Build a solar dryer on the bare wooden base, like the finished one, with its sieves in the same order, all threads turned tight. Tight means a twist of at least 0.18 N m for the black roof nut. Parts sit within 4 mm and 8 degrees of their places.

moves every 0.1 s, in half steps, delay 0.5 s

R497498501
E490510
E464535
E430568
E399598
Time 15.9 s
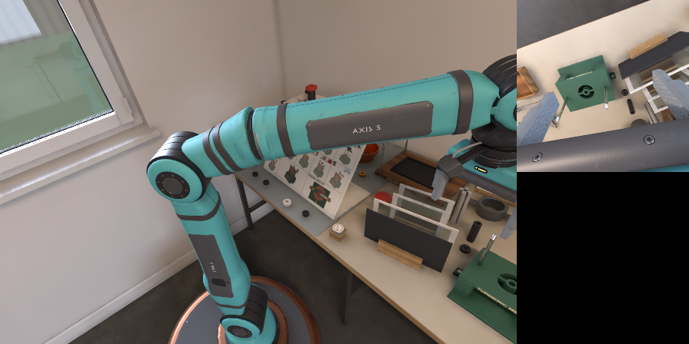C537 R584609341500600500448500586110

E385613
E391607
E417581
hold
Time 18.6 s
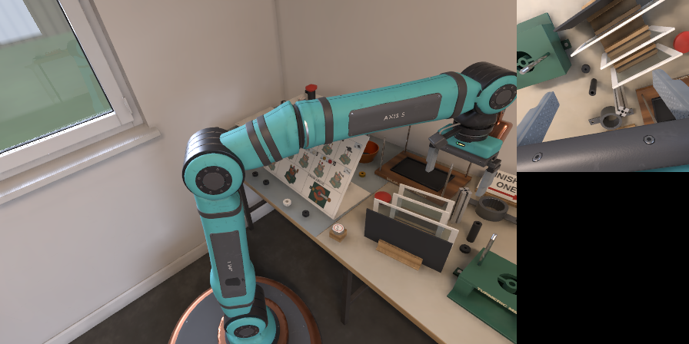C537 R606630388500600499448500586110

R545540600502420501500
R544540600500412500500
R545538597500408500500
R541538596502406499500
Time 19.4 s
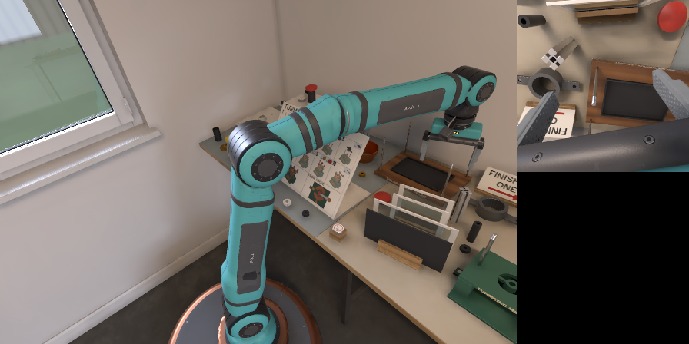C537 R622645424500600499409500542110

R539548591500426500466
R534548576502444501500
R526548560503462499500
R520556547501482498500
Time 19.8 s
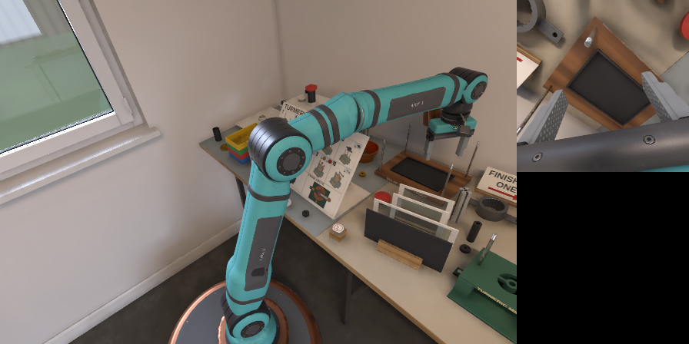C537 R630652441500600500401500485065

R516564540501492498500
R512562528
R507548515
R500522503
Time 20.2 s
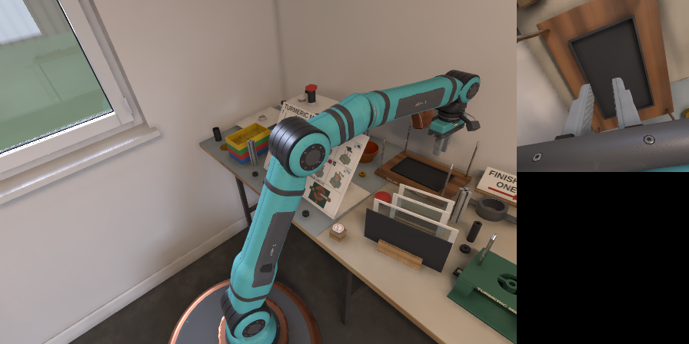C537 R638661456500600500416499445023

hold
hold
R498498499
hold
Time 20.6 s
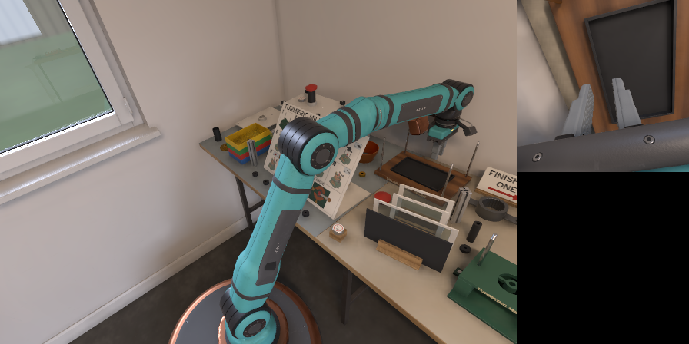C537 R641672463500600500420500441023

hold
hold
R498496499
R498494499
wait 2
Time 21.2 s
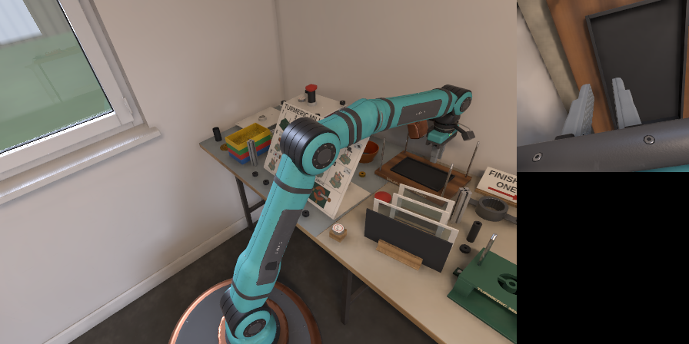C537 R641674463500600500419500441023

hold
R497508500
R497520500
R498538499
R500546500
R498544499
R498532499
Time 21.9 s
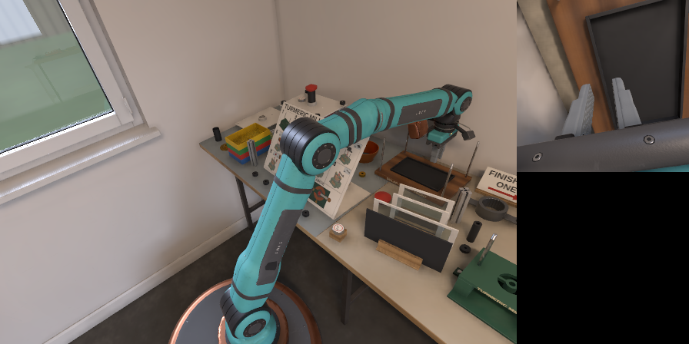C537 R641674463500600500419500441023

R498516499
R498504499
hold
R497496500500500500491
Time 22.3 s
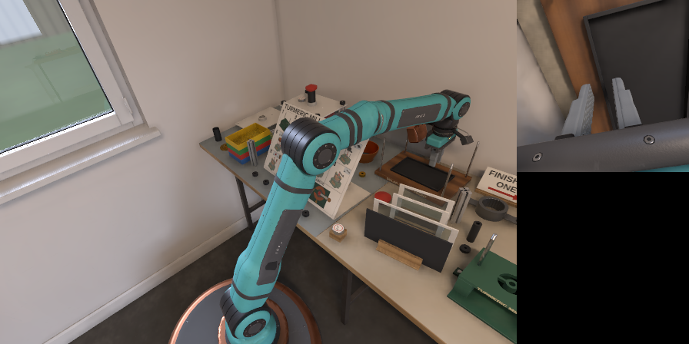C537 R641680463500600500419500441023

hold
R498498499500500500492
R498498499500500500494
R498498499500500500496
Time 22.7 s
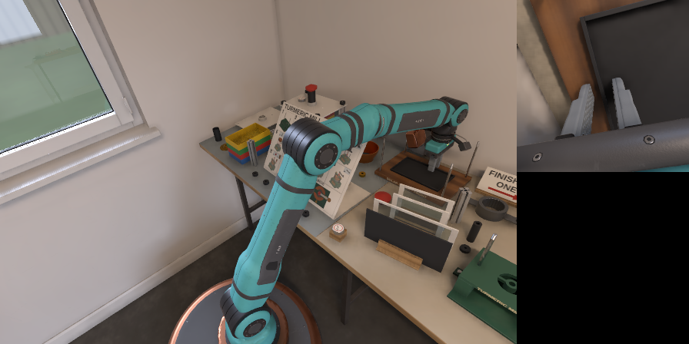C537 R641684463500600500419500441023

R500496500500500500497
R498496499
hold
R498496499500500500497
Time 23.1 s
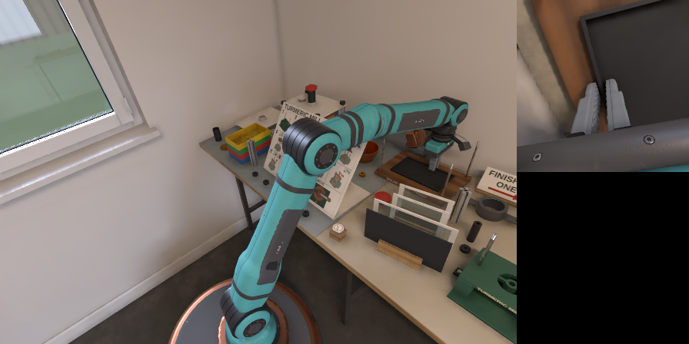C537 R641684463500600500419500441007

hold
hold
R494496495
R486496492
R478496486
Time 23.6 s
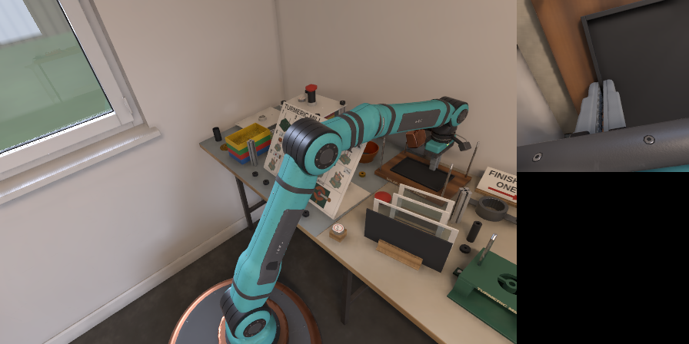C537 R641684463500600500419500441004

R473496483
R471496479
R471496479
R471494479
R471494482
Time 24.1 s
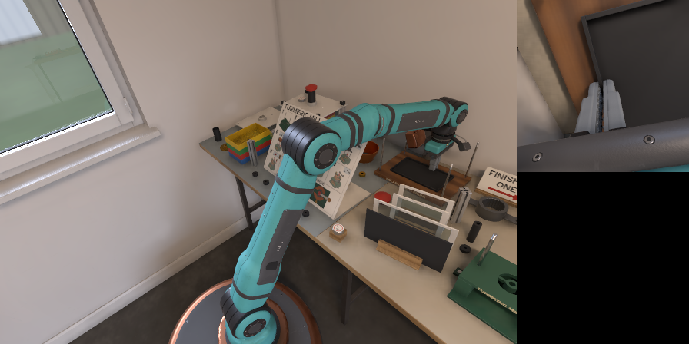C537 R640684462501600500419501441004

R475494484
R476494485
R484494488
hold
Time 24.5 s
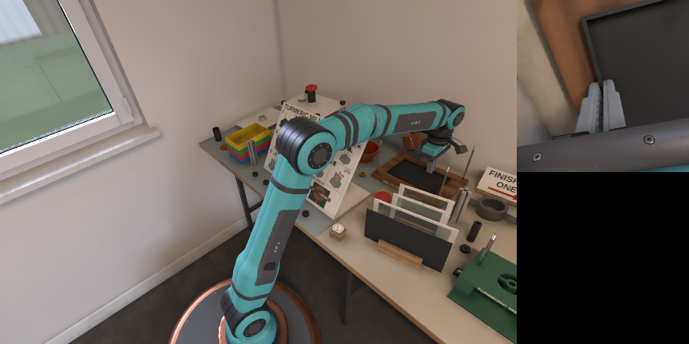C537 R635684459500600500419500441004

hold
hold
R496494499500500500520
hold
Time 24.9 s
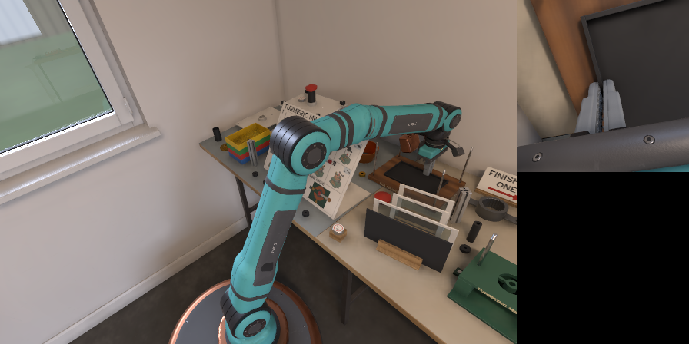C537 R632684457500600500419500441004

hold
hold
hold
hold
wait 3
